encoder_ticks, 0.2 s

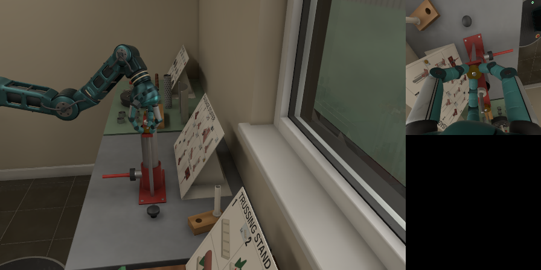R joints 24 70 66 -24 -102 -153, 606 -284 288, 0 1 -100, -45 89 0, 23, tips 0 -18 152, 18 10 152, -17 10 151. Torso joints 628. Base. Camera 328 -1261 766, 40 80 -45, 90 -44 1
2324,2840,2800,1774,893,306,23,0,-18,152,18,10,152,-17,10,151,628,0,0,2048

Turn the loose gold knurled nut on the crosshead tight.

2299,2894,2666,1615,835,560,8,0,10,135,-16,-9,126,16,-10,127,628,0,0,2048
